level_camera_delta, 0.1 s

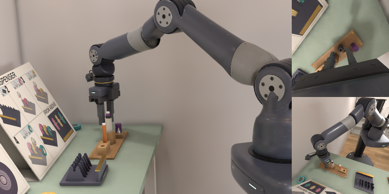R -150 451 1569, 0 100 0, 54 0 84, 36. Camera 523, -1 23 97, 100 4 0

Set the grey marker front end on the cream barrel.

R500505500
